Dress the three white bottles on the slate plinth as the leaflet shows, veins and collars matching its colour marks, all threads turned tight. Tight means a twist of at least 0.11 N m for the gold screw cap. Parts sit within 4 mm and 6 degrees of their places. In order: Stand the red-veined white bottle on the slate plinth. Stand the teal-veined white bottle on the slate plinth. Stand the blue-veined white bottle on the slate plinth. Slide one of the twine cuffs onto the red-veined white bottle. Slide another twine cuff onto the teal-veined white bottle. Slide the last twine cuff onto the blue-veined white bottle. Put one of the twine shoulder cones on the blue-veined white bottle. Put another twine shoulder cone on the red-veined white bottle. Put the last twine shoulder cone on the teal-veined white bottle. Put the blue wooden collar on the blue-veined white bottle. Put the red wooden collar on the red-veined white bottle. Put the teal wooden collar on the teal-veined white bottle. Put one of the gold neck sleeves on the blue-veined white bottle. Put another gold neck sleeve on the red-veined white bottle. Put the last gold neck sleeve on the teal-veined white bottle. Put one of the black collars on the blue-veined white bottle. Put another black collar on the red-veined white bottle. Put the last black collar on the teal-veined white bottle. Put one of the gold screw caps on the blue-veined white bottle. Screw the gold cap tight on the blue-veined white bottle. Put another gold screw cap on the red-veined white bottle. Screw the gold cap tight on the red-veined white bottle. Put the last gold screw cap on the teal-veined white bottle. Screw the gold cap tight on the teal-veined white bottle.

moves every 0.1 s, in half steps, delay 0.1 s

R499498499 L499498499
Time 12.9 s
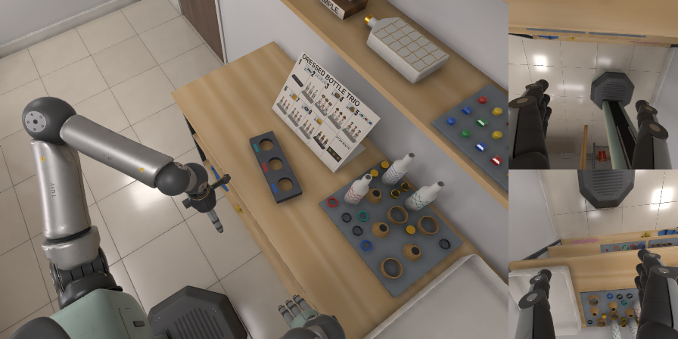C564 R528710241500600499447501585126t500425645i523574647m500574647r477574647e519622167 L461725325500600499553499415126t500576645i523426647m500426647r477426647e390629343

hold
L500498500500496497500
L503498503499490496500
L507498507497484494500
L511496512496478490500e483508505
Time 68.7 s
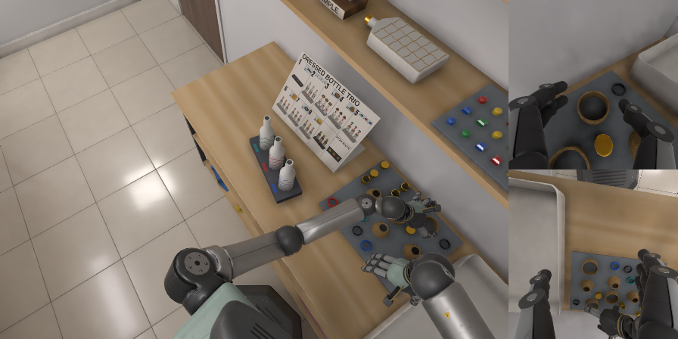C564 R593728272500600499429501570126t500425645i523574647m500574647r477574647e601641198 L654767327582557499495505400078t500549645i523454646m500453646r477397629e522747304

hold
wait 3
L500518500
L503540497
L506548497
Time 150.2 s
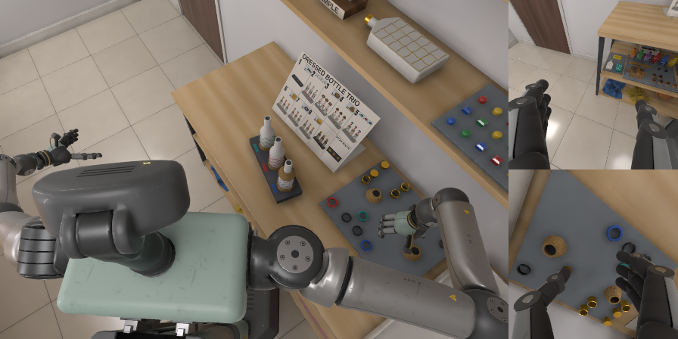C564 R619755312499600500404499529070t500455645i523543647m500543647r477542646e600652248 L320766408548557567578506438126t500576645i523426646m500427647r477426647e328692307

R582544451e506502519
R560550462500502497500
R530548479
R509540492
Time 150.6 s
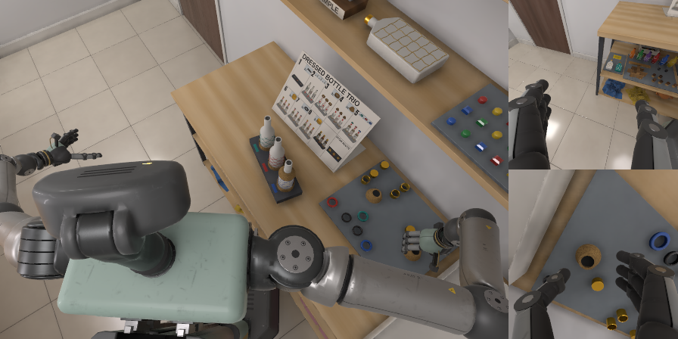C564 R637764302499600500405499530070t500455645i523543647m500543647r477542646e601652251 L320766408548557567578506438126t500576645i523426646m500427647r477426647e328692307

R499522499
hold
R499498499
hold
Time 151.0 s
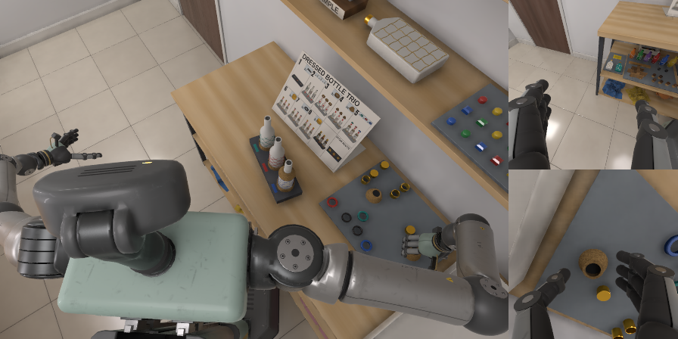C564 R639770301500600500405500530070t500455645i523543647m500543647r477542646e601653254 L320766408548557567578506438126t500576645i523426646m500427647r477426647e328692307

hold
hold
R497498500
R496498501
hold
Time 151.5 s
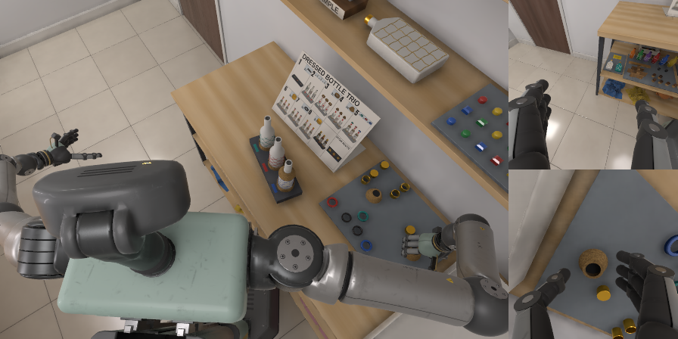C564 R638770301500600500405500531070t500455645i523543647m500543647r477542646e601653254 L320766408548557567578506438126t500576645i523426646m500427647r477426647e328692307

hold
hold
R507498507
R510498515
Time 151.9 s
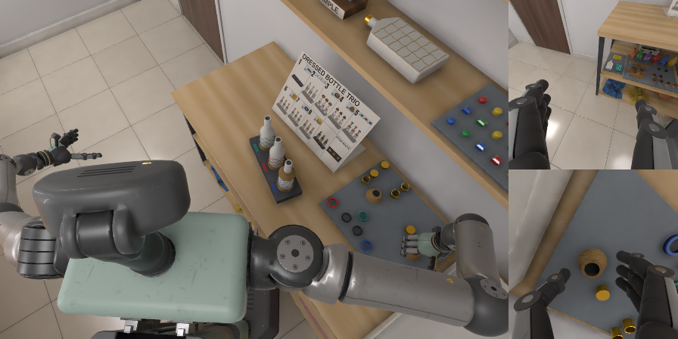C564 R638770301500600500405500531070t500455645i523543647m500543647r477542646e601653254 L320766408548557567578506438126t500576645i523426646m500427647r477426647e328692307

R508512512
R503528500e505494530
R502538496e506494537
R500538497t500502500i500498500m500498500r500498500e506500537
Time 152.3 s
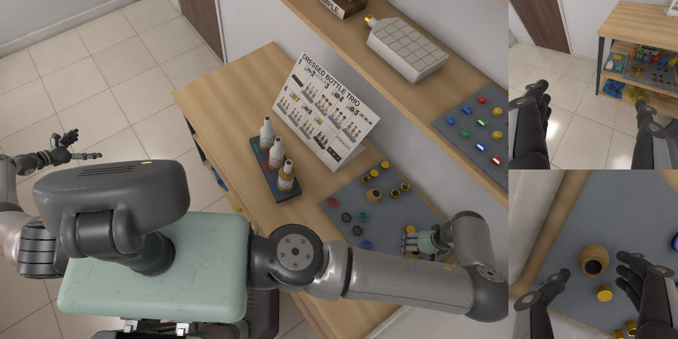C564 R640774303500600500405500531070t500455645i523543647m500543647r477542646e602653259 L320766408548557567578506438126t500576645i523426646m500427647r477426647e328692307

R500530497t500506500i500495500m500495500r500495500e504502529
R500518497t500509500i500491500m500491500r500491500e502500520
R499508499t500511500i500489500m500489500r500489500
Rt500508500i500493500m500493500r500494500
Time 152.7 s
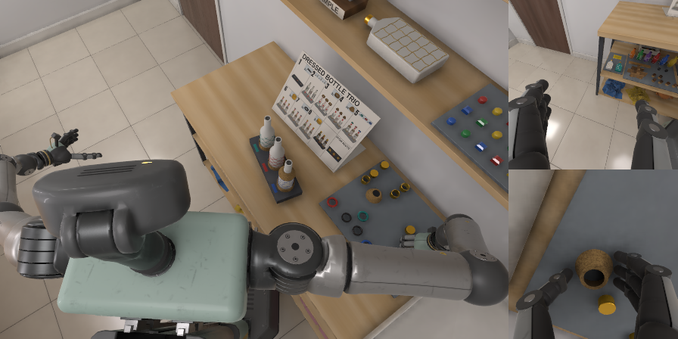C564 R640781303499600500405500531059t500461645i523537647m500537647r477537647e603653266 L320766408548557567578506438126t500576645i523426646m500427647r477426647e328692307

R499500499t500504500i500498500m500498500r500498500
Rt500507499i500497499m500497499r500497499
R499494499t500508498i500497499m500496499r500496499
R499472499m500495499
R500448500t500508499i500496500m500492499r500496500
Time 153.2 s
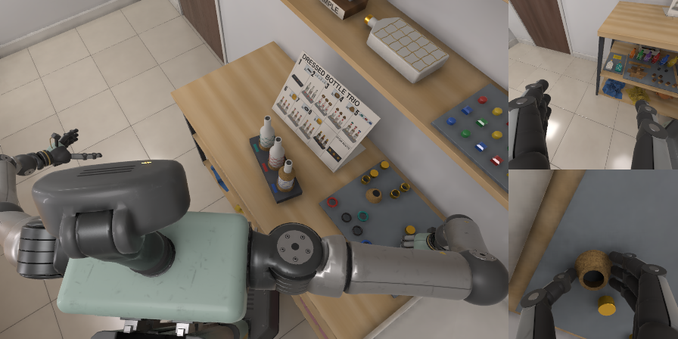C564 R640780303500600500405500531049t500467644i523531646m500534646r477531646e603653266 L320766408548557567578506438126t500576645i523426646m500427647r477426647e328692307

R494432503
R484428509m500491499
R462442529i500498500m500489499r500498500
R439462549t500507499i500498500r500498500
